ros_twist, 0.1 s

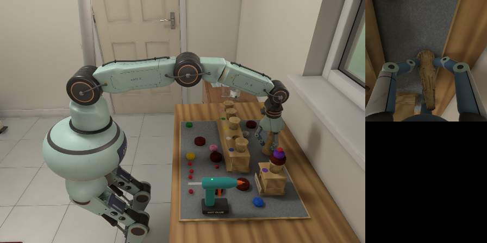R 689 -28 805, 6 0 -100, 92 -39 5, 33, tips 0 -24 146, 22 13 147, -21 12 146. Base. Camera 305 -843 1487, 1 83 -56, 100 -3 -3

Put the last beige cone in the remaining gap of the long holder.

twist: {linear: {x: 0.000, y: 0.011, z: 0.039}, angular: {x: 0.00, y: 0.00, z: 0.09}}
gripper: {position: 0.018}
thumb: {thumb_x: 0.000, thumb_y: 0.000, thumb_z: 0.000}
index: {index_x: 0.000, index_y: 0.000, index_z: 0.000}
middle: {middle_x: 0.000, middle_y: 0.000, middle_z: 0.000}
cmd_vel: {linear: {x: 0.000, y: 0.000}, angular: {z: 0.00}}
